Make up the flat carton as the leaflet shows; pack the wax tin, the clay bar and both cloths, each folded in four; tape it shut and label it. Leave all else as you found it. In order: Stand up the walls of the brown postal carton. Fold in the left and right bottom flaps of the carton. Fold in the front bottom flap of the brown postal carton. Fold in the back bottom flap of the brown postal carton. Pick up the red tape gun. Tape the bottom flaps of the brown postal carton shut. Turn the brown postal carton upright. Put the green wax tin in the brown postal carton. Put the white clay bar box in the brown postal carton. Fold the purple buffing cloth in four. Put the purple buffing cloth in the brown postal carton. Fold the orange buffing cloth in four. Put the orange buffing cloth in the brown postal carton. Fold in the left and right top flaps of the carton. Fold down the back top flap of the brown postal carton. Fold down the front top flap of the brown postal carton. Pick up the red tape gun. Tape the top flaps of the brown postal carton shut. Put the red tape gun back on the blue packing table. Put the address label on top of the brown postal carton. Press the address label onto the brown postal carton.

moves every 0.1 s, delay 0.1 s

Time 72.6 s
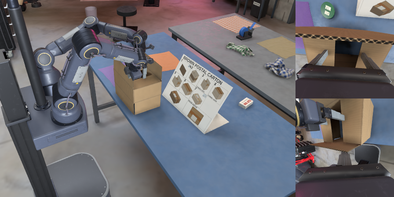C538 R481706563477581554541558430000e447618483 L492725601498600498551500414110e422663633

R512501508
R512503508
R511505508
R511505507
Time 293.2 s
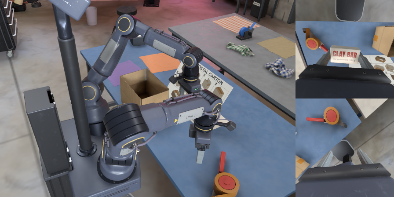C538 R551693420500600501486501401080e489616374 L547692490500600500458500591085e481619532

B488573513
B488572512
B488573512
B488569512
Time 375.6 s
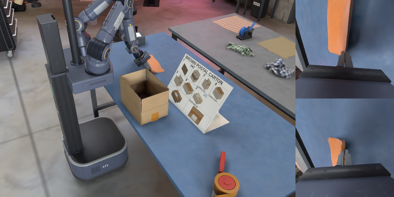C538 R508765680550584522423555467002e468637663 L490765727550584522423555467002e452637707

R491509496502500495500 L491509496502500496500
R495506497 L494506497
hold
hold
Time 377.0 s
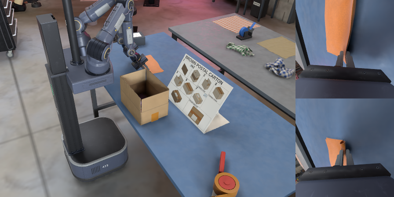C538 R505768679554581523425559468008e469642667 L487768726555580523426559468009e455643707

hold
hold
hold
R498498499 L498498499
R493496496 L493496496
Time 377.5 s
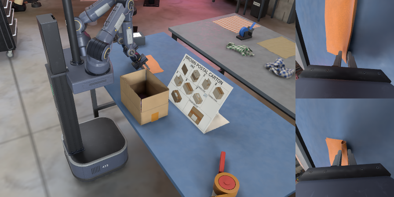C538 R505768679554581523425559468018e469642667 L487768726555581523426559468018e455643707

R487493494 L488493494501500500503
R484492493 L484492493
R485490493500500501507 L484490494500500501505
R491481496498500505500 L487481499497500506500
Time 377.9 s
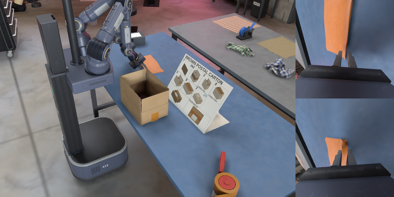C538 R500765677554581523425559468018e467640666 L482765724554581524426559469019e454641705

R496472498495500510512 L490471505495500511500
R498466499494500513500 L491466508494500513500
R498467500494499514514 L490467509494500513503
R500478505494494510500 L490475508496499511500
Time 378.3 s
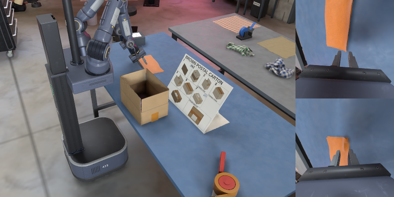C538 R499754676542589518418545465032e460627658 L478754726542589518418546465026e442627707

R503490508494489506500 L490483508497499508500
R503498505496491503500 L494492505
hold
hold
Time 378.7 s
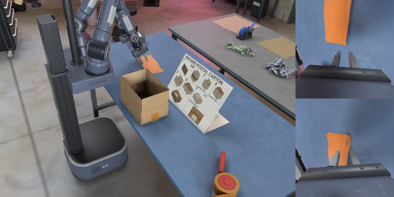C538 R500750679532593516419536453032e454623656 L475748729533593514415536463026e432619710

R499500499
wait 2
L500500499
R499500499
L501499499
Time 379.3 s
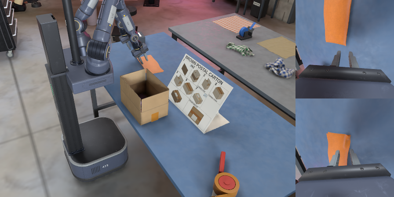C538 R500750679532593516419536453032e454623656 L475748729533593515415536463026e433619710

hold
hold
hold
R501499504498493501503 L495495503499499503500
R503498508496487503506 L492491507498499505500
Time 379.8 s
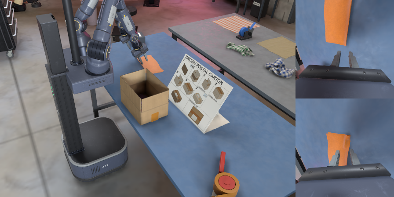C538 R500750678532593516419536453032e454623656 L475748729533593515415536463026e433619710

R505498510495485504500 L491488509497499505500
R504498510495485504509 L490488509497498505500
R504497510495484504500 L490488508497498506500
R504497510495484504500 L490488508497499506503
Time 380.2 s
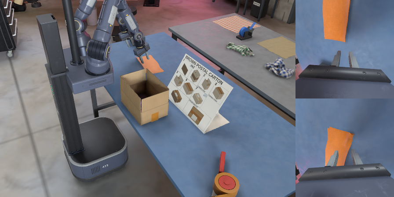C538 R501750682524596515429528436041e456624656 L472744732526596512413529460026e427616712

R504497509495484504500 L491488508498499506500
R504498509495484504505 L490488509498498506500
R504497510495484504500 L490488508497498506500
R504498510495484504503 L490488508497498506500
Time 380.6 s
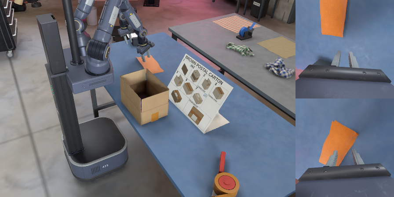C538 R503749687515598513444519419046e459625656 L468739736518598509412520457026e422614714

R503498510495484504500 L490488508497499506500
R504498509495484504503 L491488508498499505500
R504497508495485503500 L491488508498498505500
R504497508495485503500 L490488508497498506500
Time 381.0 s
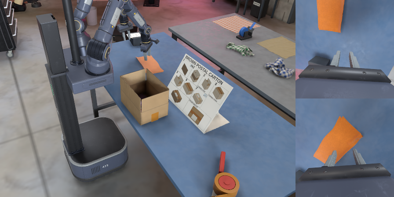C538 R505748691507599508464510407052e463628657 L464735740510599505412511455029e418612716

R504497509495484504500 L490488509497498506500
R505498510495483504504 L491488509498499505500e498499500
R504502511497483502500 L493489506499499503500
R502506512499483501500 L495490504
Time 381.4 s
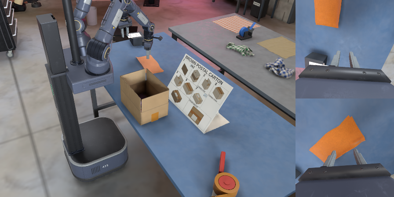C538 R507747695501600501486501401056e467631658 L461730744502600501412502452029e415612717

R501508514500482500500 L496490504500500501500
R501508514500482500500 L497490504
R501508514500482500500 L497490505
R502508513500482500503 L496491505
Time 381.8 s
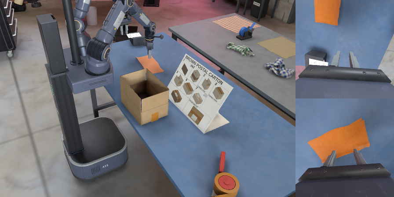C538 R508750701500600500511500401056e470636661 L459726746500600501412500452029e412610717

R502508515501482500500 L496491504
R501508514501483500500 L497491503
R501505508500490499500 L498494502
R500502502500496499500
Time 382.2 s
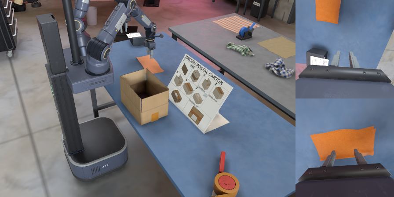C538 R509754707500600500536500407059e473641663 L458722748500600500412500452029e409609717

L499499499
hold
hold
hold
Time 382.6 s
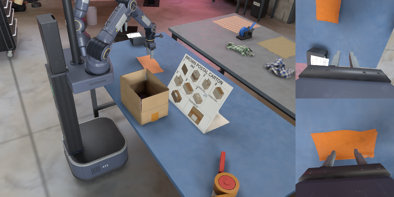C538 R509755708500600500539500408059e473641664 L458722748500600501412500452029e409609717

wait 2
R499498499
hold
R500498498
R500499498
hold
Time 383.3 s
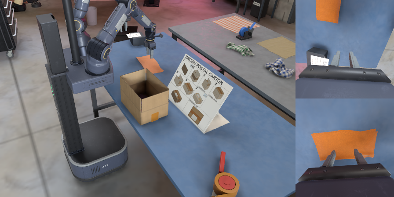C538 R509754708500600500539500408059e473641663 L458722748500600501412500452029e409609717

R499501499
R499509499
R500517499
R500522498
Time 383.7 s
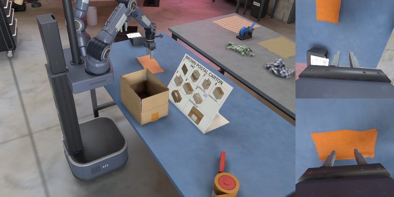C538 R509756708500600500539500408059e473642664 L458722748500600501412500452029e409609717

R500523498
R500523498
R499521498500501500500
R499515498
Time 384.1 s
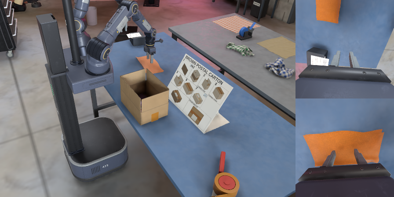C538 R509765707500600500539500408059e476648666 L458722748500600501412500452029e409609717

R500508499
R500505499
R500505499
R499505499
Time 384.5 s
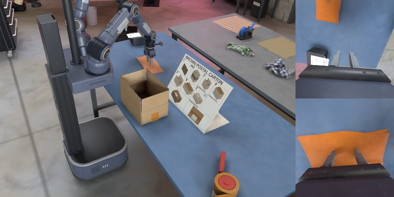C538 R509770707500600500538500408059e477652668 L458722748500600501412500452029e409609717

R499504499
hold
hold
R499502499500500500497
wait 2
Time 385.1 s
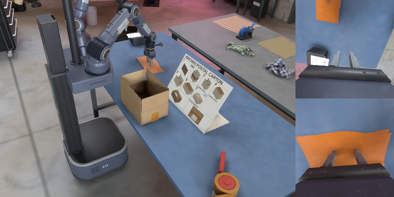C538 R509771707500600500538500408059e477653668 L458722748500600501412500452029e409609717

hold
hold
hold
R499502498500500500496
hold
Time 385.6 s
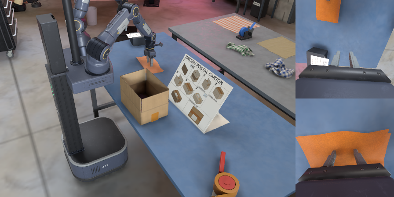C538 R509771707500600500538500408056e477653668 L458722748500600501412500452029e409609717

hold
hold
R499502498500500500496
hold
hold
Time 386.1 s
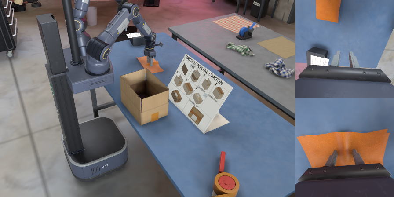C538 R509771707501600500538500408049e477652668 L458722748500600501412500452029e409609717

hold
R499502498500500501497
hold
hold
hold
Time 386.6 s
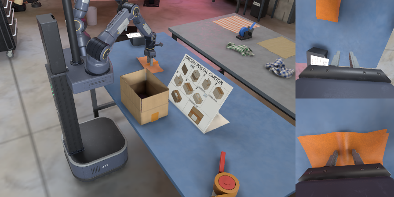C538 R509771707500600500538500407046e477653668 L458722748500600501412500452029e409609717

R499502498500500500496
hold
hold
hold
R499502499500500500497
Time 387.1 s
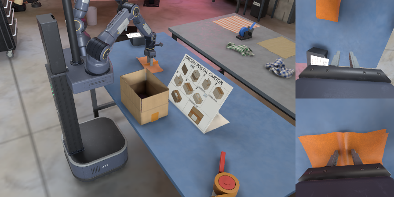C538 R509771707500600500538500407042e477653668 L458722748500600501412500452029e409609717

R499502499500500500497
hold
hold
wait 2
R499502498500499500496
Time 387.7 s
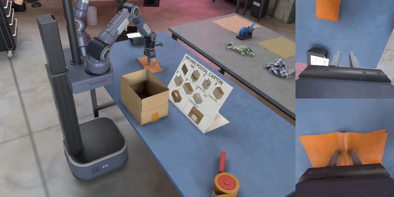C538 R510771707500600500538500407039e477653668 L458722748500600501412500452029e409609717

hold
R498502498500500500500
hold
R499502499500500500496
hold
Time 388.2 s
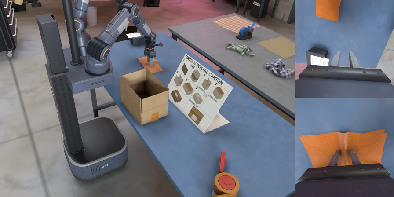C538 R509771707500600500538500408035e477652668 L458722748500600501412500452029e409609717

hold
hold
R499502498500500500497
hold
hold
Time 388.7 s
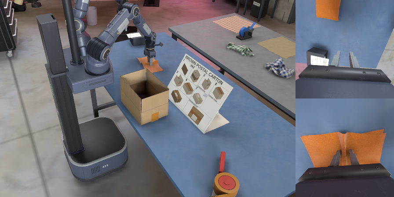C538 R509771707500600500538500408029e477653668 L458722748500600501412500452029e409609717

hold
R498502498500500500496
hold
hold
hold
